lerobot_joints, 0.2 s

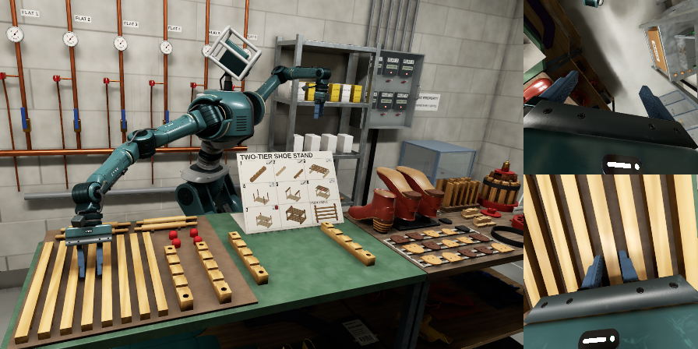R joints 121 115 -129 33 -73 53 -37, 57 -867 28, 29 -31 -91, -74 -68 0, 30. L joints -18 126 34 104 126 -92 31, 390 334 363, 0 0 -100, 0 100 0, 110. Torso joints 395. Base. Camera 738 -1516 578, -31 91 -28, 94 34 7
{"right_j1.pos": 121.1, "right_j2.pos": 115.1, "right_j3.pos": -128.6, "right_j4.pos": 33.2, "right_j5.pos": -73.2, "right_j6.pos": 53.0, "right_j7.pos": -37.3, "right_grip.pos": 28, "left_j1.pos": -17.9, "left_j2.pos": 125.9, "left_j3.pos": 34.2, "left_j4.pos": 103.6, "left_j5.pos": 125.8, "left_j6.pos": -92.4, "left_j7.pos": 30.9, "left_grip.pos": 100, "t1.pos": 395.2, "forward.pos": 0.0, "left.pos": 0.0, "turn_left.pos": 0.0}

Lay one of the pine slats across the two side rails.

{"right_j1.pos": 121.4, "right_j2.pos": 115.1, "right_j3.pos": -129.0, "right_j4.pos": 33.1, "right_j5.pos": -73.2, "right_j6.pos": 52.9, "right_j7.pos": -37.4, "right_grip.pos": 28, "left_j1.pos": -17.9, "left_j2.pos": 125.9, "left_j3.pos": 34.2, "left_j4.pos": 103.6, "left_j5.pos": 125.8, "left_j6.pos": -92.4, "left_j7.pos": 30.9, "left_grip.pos": 100, "t1.pos": 395.2, "forward.pos": -0.1, "left.pos": 0.1, "turn_left.pos": 0.0}
